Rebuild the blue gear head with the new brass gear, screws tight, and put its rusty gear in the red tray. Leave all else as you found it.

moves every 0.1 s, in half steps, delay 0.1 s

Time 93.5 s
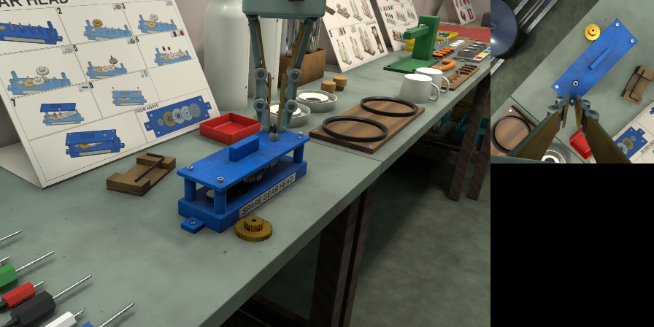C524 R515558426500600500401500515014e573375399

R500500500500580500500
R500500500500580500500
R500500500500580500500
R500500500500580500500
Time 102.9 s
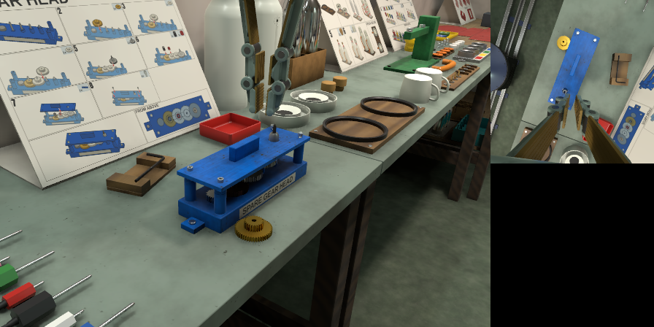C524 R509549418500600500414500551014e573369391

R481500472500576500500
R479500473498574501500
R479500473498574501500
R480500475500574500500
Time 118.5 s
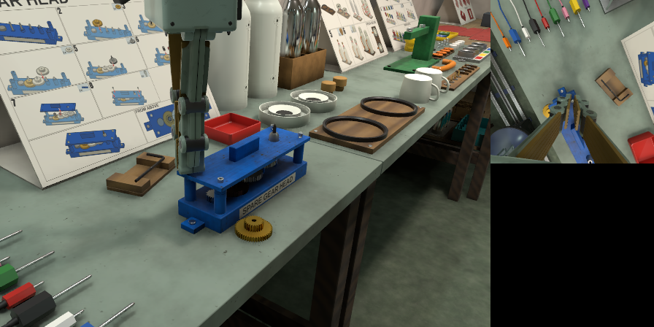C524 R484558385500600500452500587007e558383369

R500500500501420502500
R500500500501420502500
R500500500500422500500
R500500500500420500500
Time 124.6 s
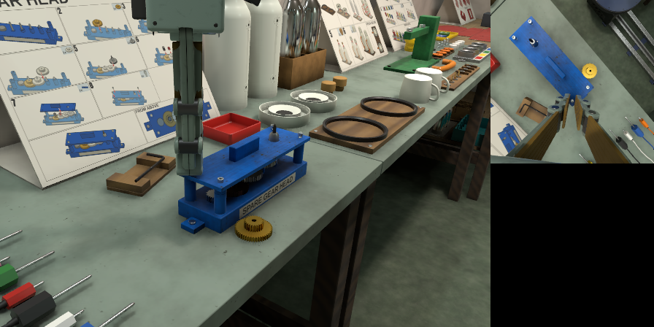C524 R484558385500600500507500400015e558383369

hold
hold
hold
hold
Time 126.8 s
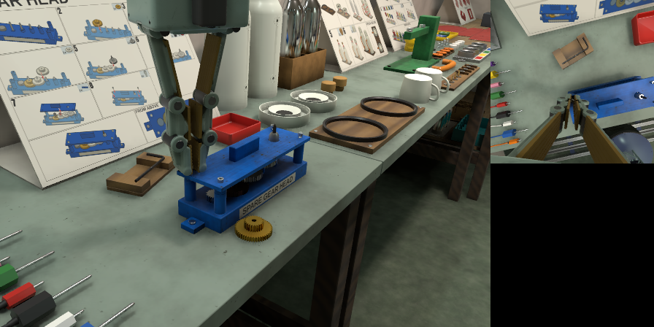C524 R484558385500600500575500566007e558383369

R500500500500420500500
R500500500500420500500
R500500500500422500500
R500500500500422500500
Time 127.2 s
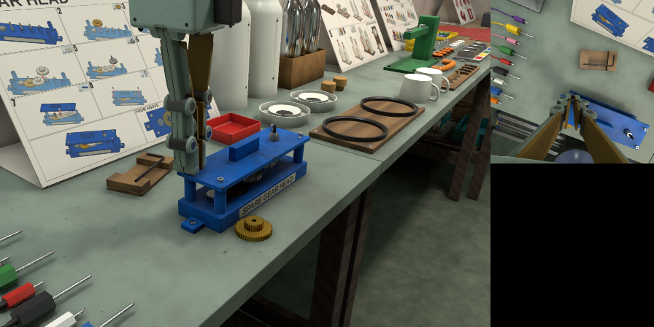C524 R484558385500600500525500597007e558383369

R500500500501420502500
R500500500501420502500
R500500500500420500500
R500500500501420497500
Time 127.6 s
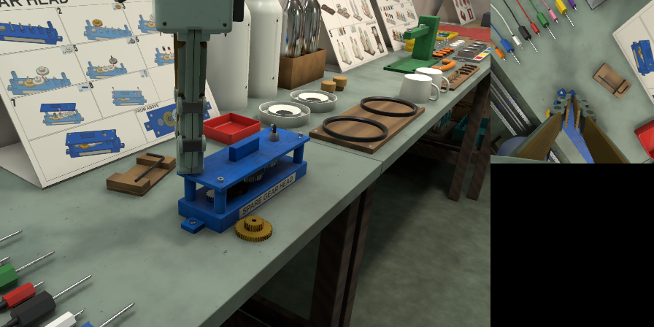C524 R484558385500600500465500594007e558383369

R500500500500422500500
R500500500500420500500
R500500500500420500500
R500500500500422500500
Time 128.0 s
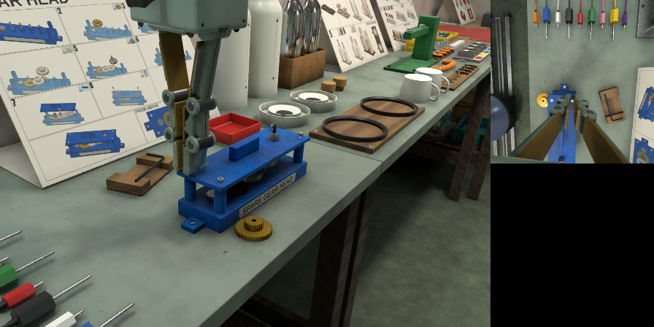C524 R484558385500600500418501557007e558383369

R500500500501422502500
R500500500501420502500
R500500500500420500500
R500500500499420498500
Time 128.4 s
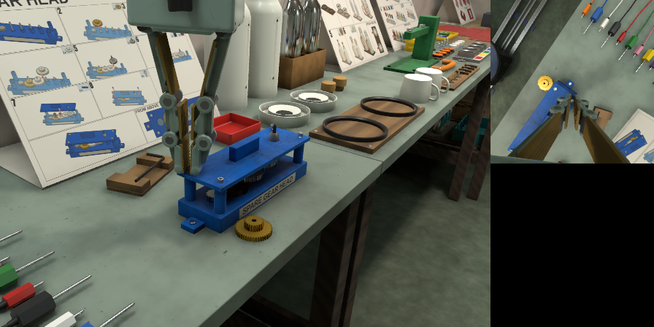C524 R484558385500600500400500500007e558383369

R500500500500420500500
R500500500500420500500
R500500500500420500500
R500500500500422500500
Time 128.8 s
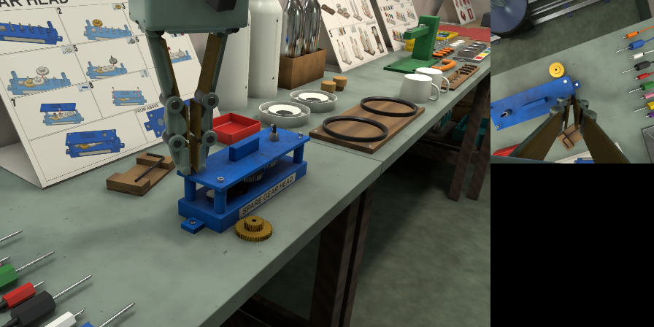C524 R484558385500600500418500443007e558383369

R500500500501420502500
R500500500500430500506
R500500500500460500500
hold
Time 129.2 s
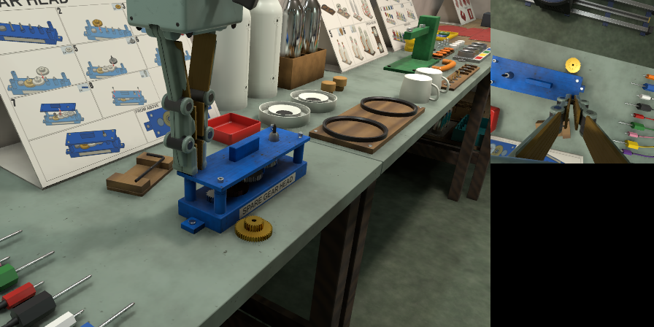C524 R484558385500600500453500412014e558383369

hold
hold
hold
hold
hold
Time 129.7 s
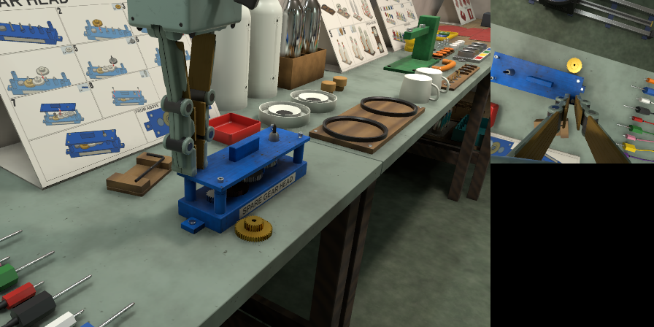C524 R484558385500600500453500412014e558383369

R498500501500506500500
R498500501500534500500
R500500500500564500500
R500500500500578500500
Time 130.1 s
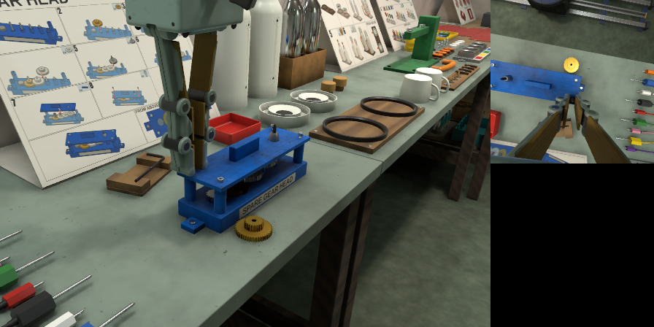C524 R484558385500600500432500426014e558383369

R500500500500580500500
R500502500500580500500
R500500500500580500500
R500500500500578500500
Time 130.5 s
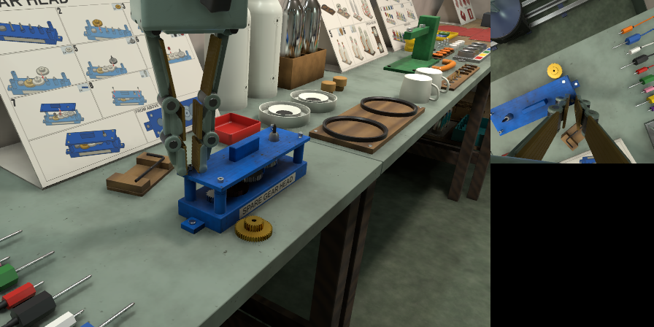C524 R484558385500600500402500478014e558383369

R500500500500578500500
R500500500500580500500
R500500500500580500500
R500500500500580500500
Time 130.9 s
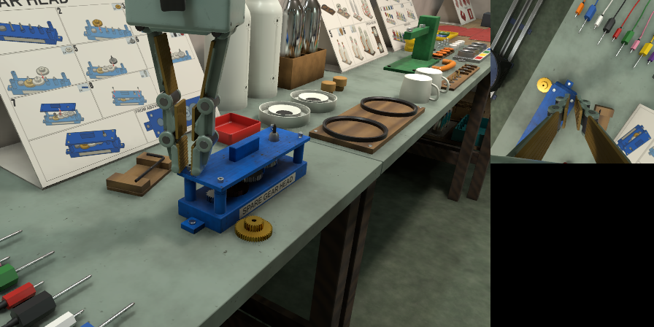C524 R484558385500600500407500537014e558383369

R500500500500580500500
R500500500500578500500
R500500500500578500500
R500500500500580500500
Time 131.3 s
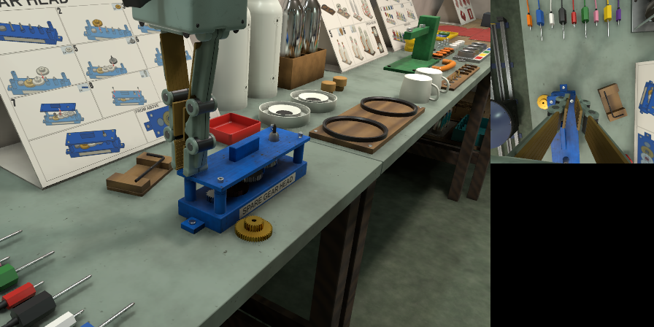C524 R484558385500600500445500583014e558383369

R500500500500580500500
R500500500500580500500
R500500500500578500500
R500500500500580500500
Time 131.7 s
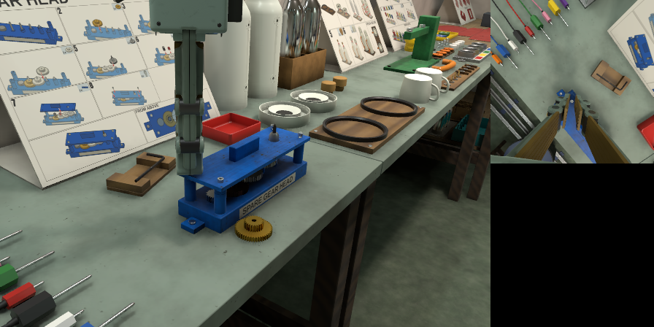C524 R484558385500600500502500600014e558383369

R500500500500580500500
R500500500500580500500
R500500500500578500500
R500500500500578500500
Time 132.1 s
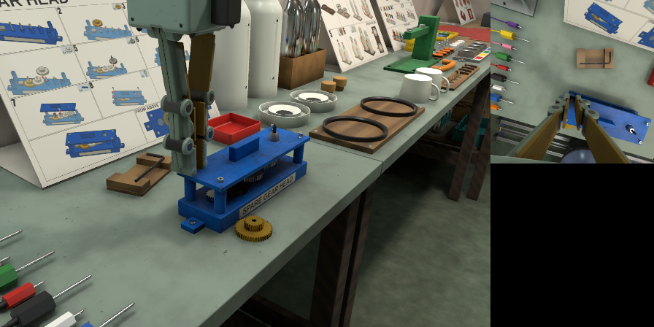C524 R484558385500600500559500581014e558383369

R500500500500580500500
R500500500500580500500
R500500500498580501500
R500500500498580501500
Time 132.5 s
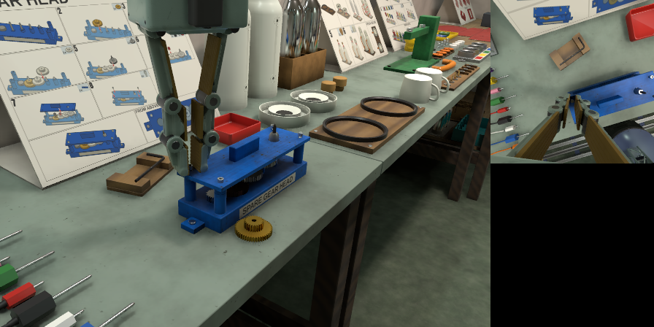C524 R484558385500600500594500533014e558383369

R500500500500578500500
R499500498500578500500
R499500498500580500500
R500500500500580500500
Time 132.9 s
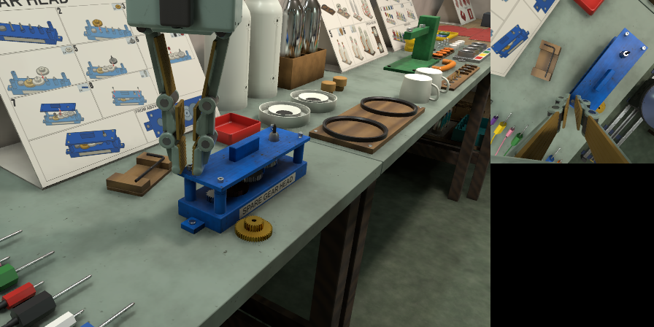C524 R484558385500600500596500473014e558383369

R500500500500578500500
R500500500500580500500
R500500500500580500500
R500500500500578500500
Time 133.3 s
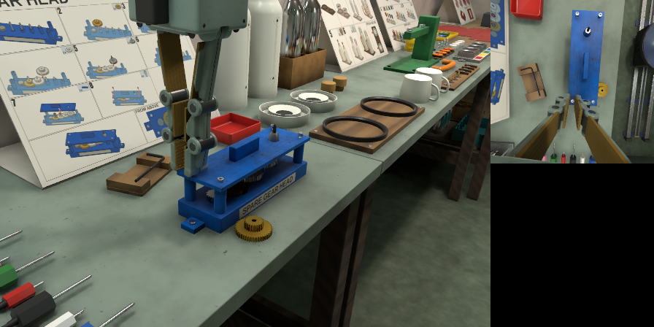C524 R484558385500600500564500423014e558383369

R500500500500580500500
R500500500500580500500
R500500500500570500500
R500500500500540500500
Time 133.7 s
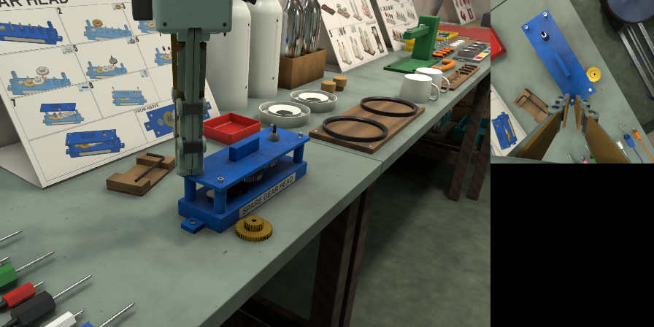C524 R484558385500600500512500401014e558383369

hold
hold
R500500500500498500493
hold
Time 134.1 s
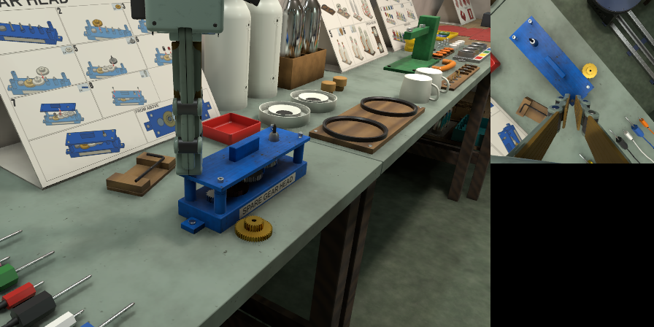C524 R484558385500600500507500400014e558383369

hold
hold
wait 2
R500500500500468500500
R500500500500434500500
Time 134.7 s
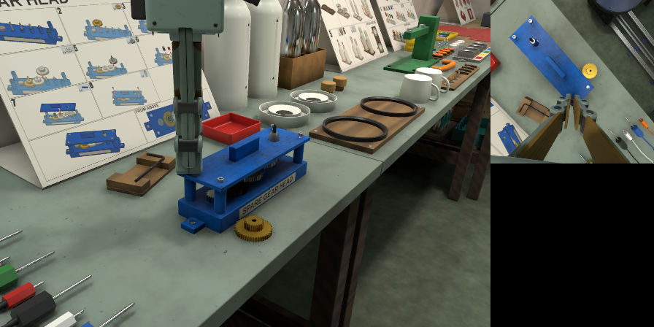C524 R484558385500600500510500400007e558383369

R500500500500420500500
R501500502500420500500
R501500502500420500500
R501500502500420500500
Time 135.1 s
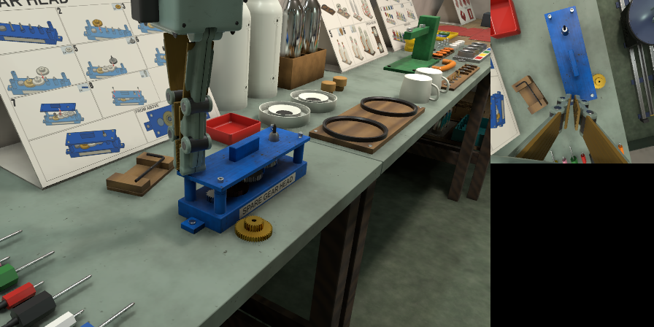C524 R484558385500600500564500423007e558383369

R500500500500420500500
R498500501500420500500
R499500503500420500500
R499500503500420500500
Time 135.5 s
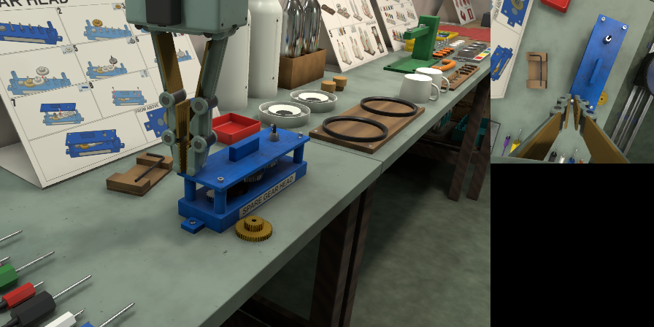C524 R484558385500600499596500473007e558383369

R498500501503420501500
R498500501503420501500
R498500501500420500500
R498500501500420500500
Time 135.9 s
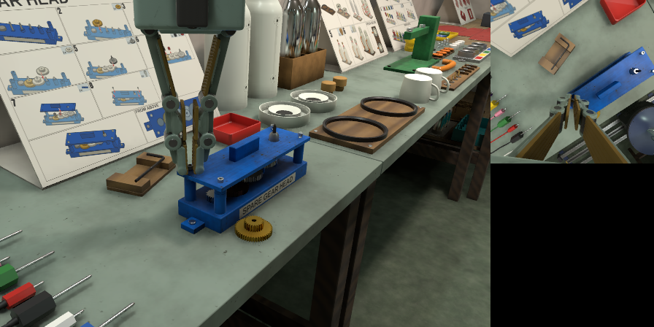C524 R484558385500600500594500533007e558383369

R498500501501422502500
R498500501501420502500
R498500501500420500500
R498500501500420500500
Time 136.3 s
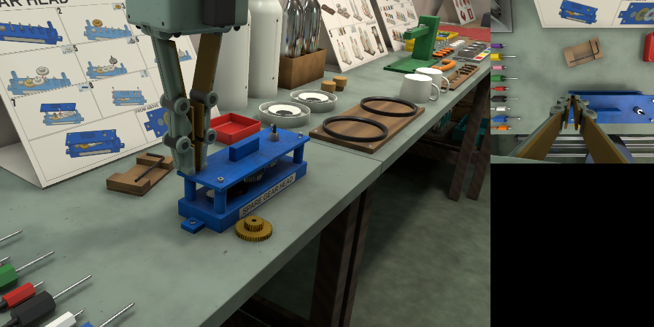C524 R484558385500600500559500581007e558383369

R498500501500422500500
R498500501501420502500
R498500501501420502500
R498500501501420502500
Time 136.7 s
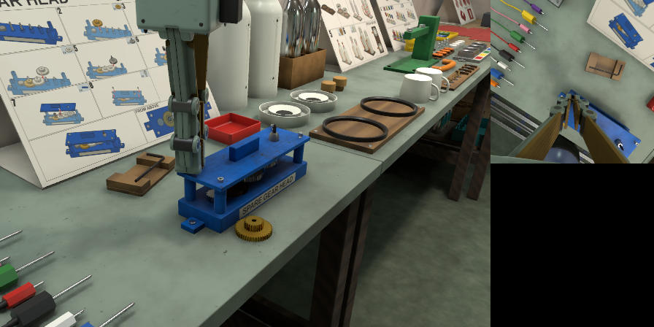C524 R484558385500600499502501600007e558383369

R498500501502420499500
R498500501500420500500
R497500499500422500500
R498500501501422502500
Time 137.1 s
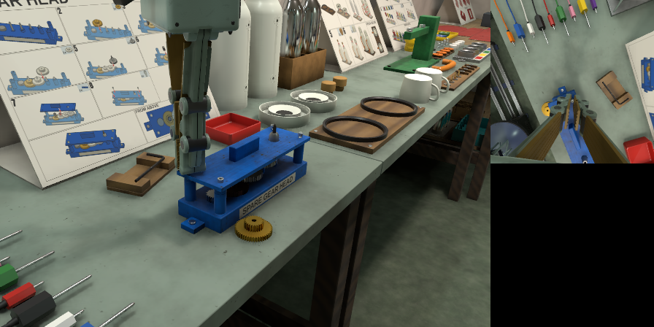C524 R484558385501600499445501583007e558384369

R498500501501420502500
R498500501501420502500
R498500501500420500500
R498500501500420500500
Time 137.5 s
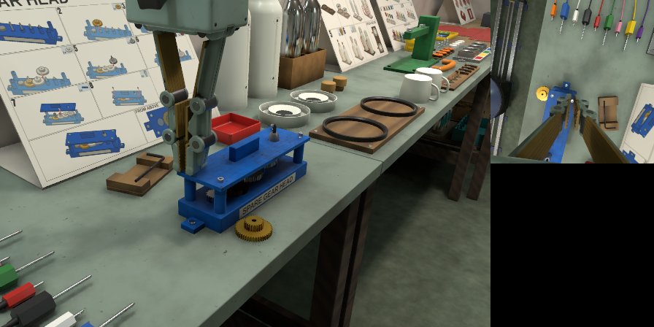C524 R484558385500600500407500537007e558384369

R498500501500420500500
R500500500501420502500
R500500500499422503500
R500500500500422500500
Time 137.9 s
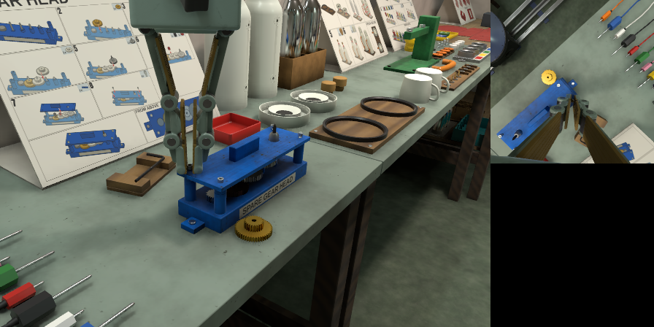C524 R484558385500600500403500477007e558383369

R498500501500420500500
R500500500500420500500
R500500500500420500500
R500500500500430500507
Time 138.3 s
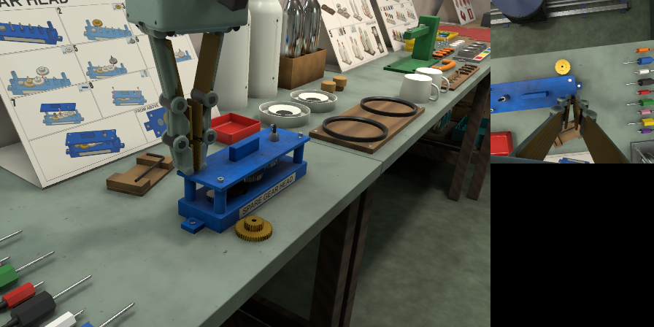C524 R484558385500600500432500426007e558383369

R500500500500462500500
R500500500500490500500
hold
hold
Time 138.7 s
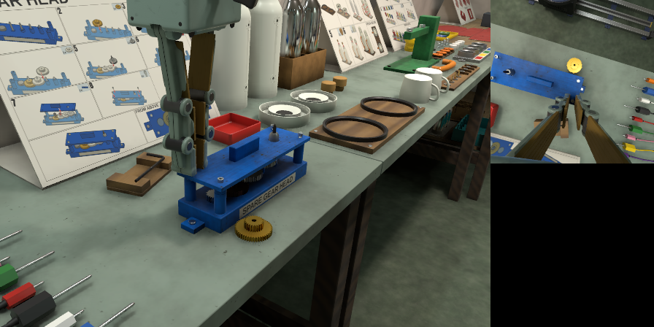C524 R484558385500600500453500412014e558383369

hold
R500500500500534500500
R500500500500566500500
R500500500500580500500
R500500500500580500500
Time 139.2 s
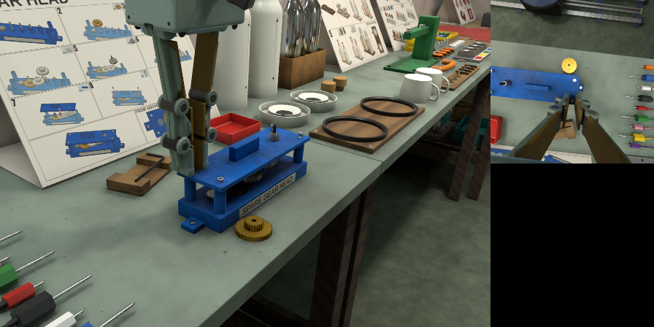C524 R484558385500600500428500431014e558383369

R500500500500580500500
R500500500500580500500
R500500500500580500500
R500500500502580499500
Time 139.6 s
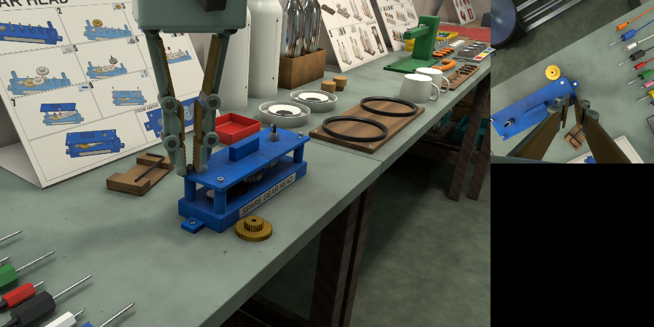C524 R484558385500600499401500485014e558383369

R500500500502580499500
R500500500500578500500
R500500500500578500500
R500500500500580500500
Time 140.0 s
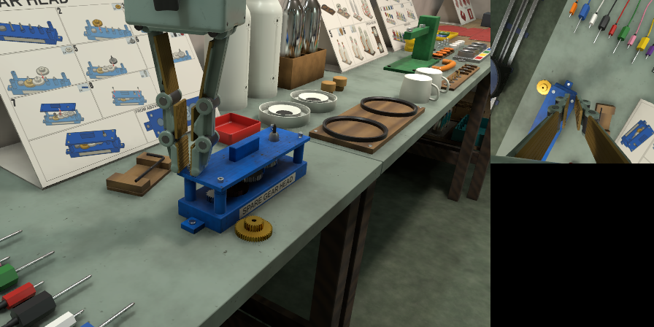C524 R484558385500600500410500544014e558383369

R500500500500580500500
R500500500500580500500
R500500500500580500500
R500500500500580500500
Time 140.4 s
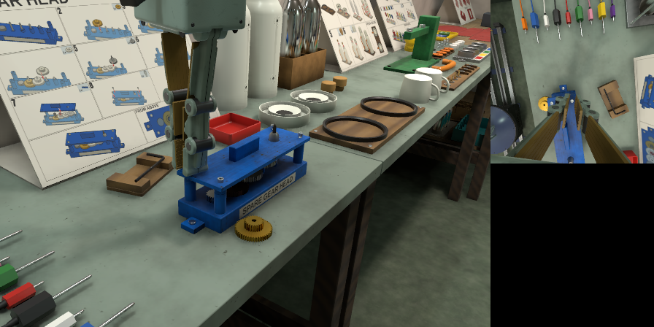C524 R484558385500600500451500587014e558383369

R500500500500580500500
R500500500500580500500
R500500500500580500500
R500500500500578500500
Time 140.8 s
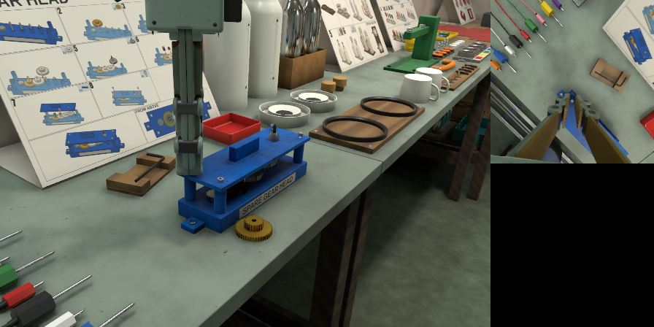C524 R484558385500600500510500599014e558383369

R500500500500578500500
R500500500500580500500
R500500500500580500500
R500500500500580500500
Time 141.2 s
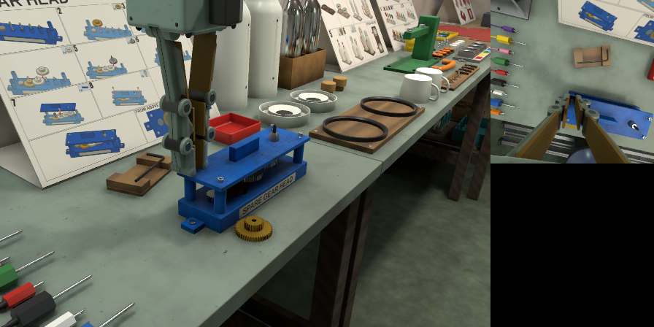C524 R484558385500600500565500576014e558383369

R500500500500580500500
R500500500500578500500
R500500500500578500500
R500500500500580500500
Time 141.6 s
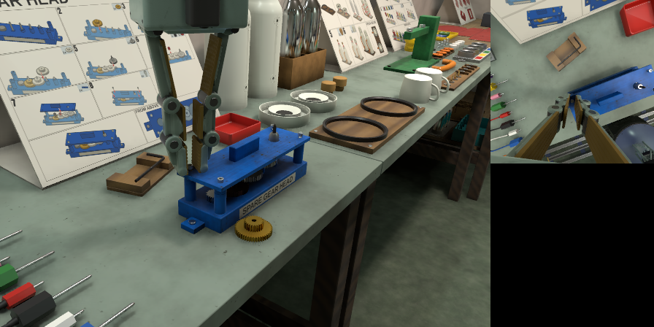C524 R484558385500600500597500526014e558383369

R500500500500580500500
R500500500500580500500
R500500500500580500500
R500500500500580500500
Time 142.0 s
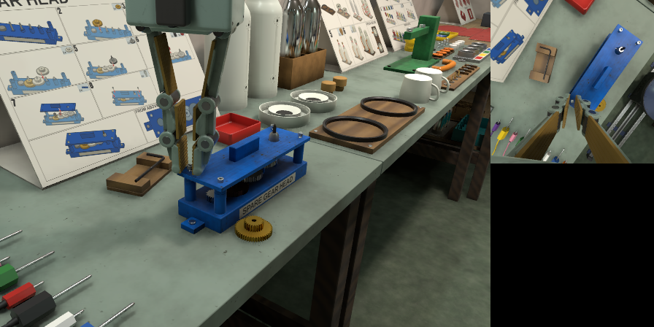C524 R484558385500600500594500466014e558383369

R498500501500578500500
R498500501500578500500
R500500500500580500500
R502500499500580500500
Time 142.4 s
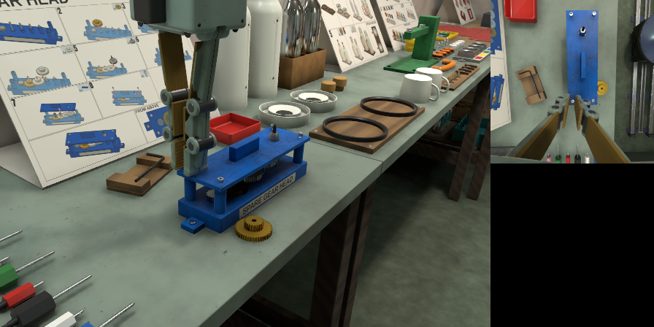C524 R484558385500600500558500419014e558384369

R500500500500580500500
R500500500500570500500
R500500500500540500500
hold
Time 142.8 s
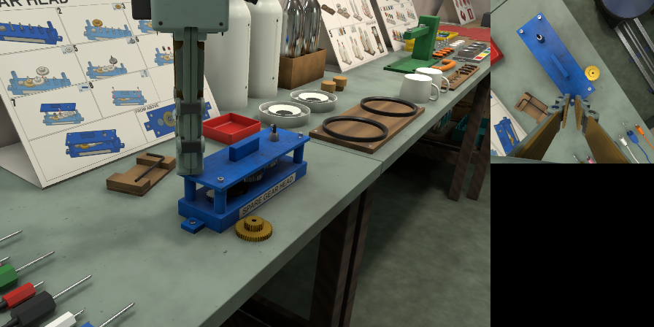C524 R484558385500600500508500400014e558383369

hold
R499500498500498500492
hold
R500500500
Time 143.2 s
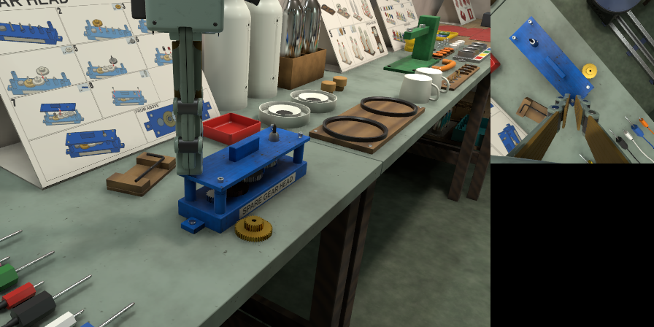C524 R484558385500600500506500400014e558383369

hold
hold
hold
hold
hold
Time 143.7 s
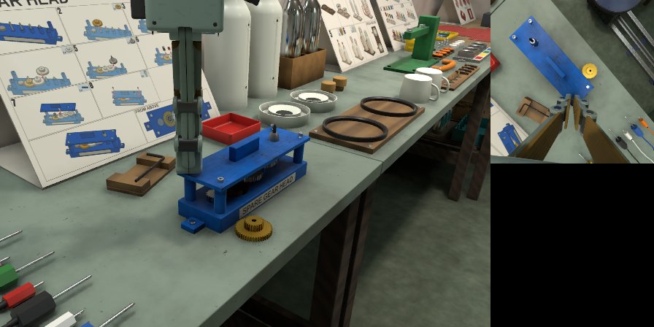C524 R484558385500600500507500400007e558383369

hold
R500500500500466500500
R500500500500432500500
R500500500500420500500
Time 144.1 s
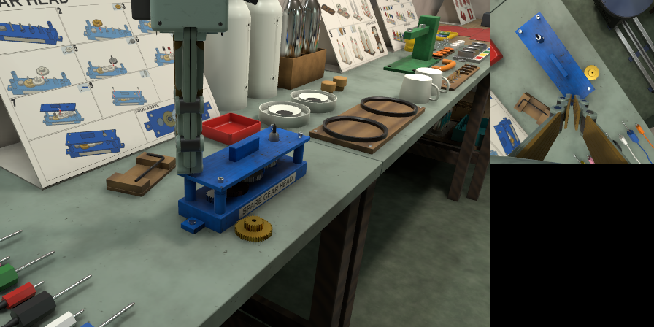C524 R484558385500600500531500405007e558383369

R501500502500420500500
R501500502501420502500
R501500502501420502500
R500500500500420500500
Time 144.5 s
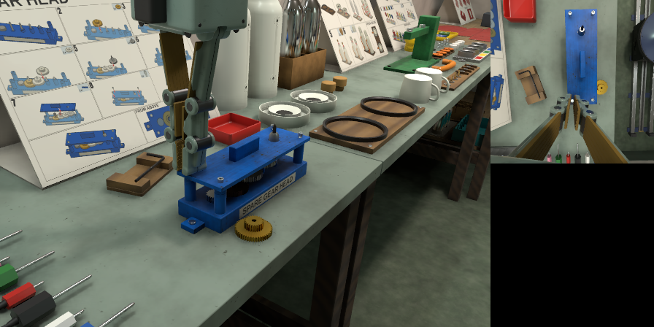C524 R484558385499600500580501440007e558383369

R498500501501422497500
R499500503502420499500
R499500503501420502500
R499500503500422500500
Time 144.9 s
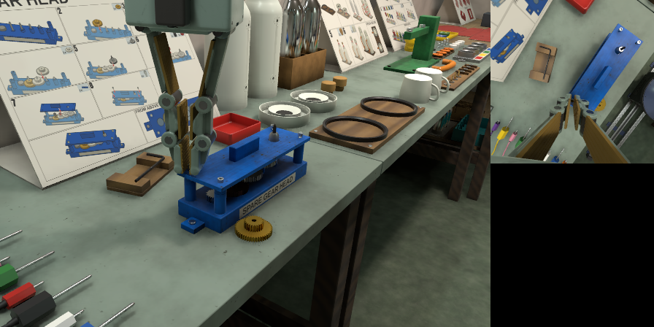C524 R484558385500600500600500496007e558383369

R498500501500420500500
R498500501500420500500
R498500501501420502500
R498500501503420501500
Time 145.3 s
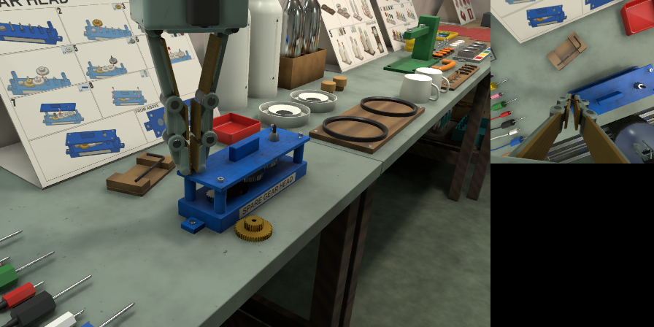C524 R484558385500600499585500553007e558383369

R498500501501420502500
R498500501500422500500
R498500501500422500500
R498500501502420499500
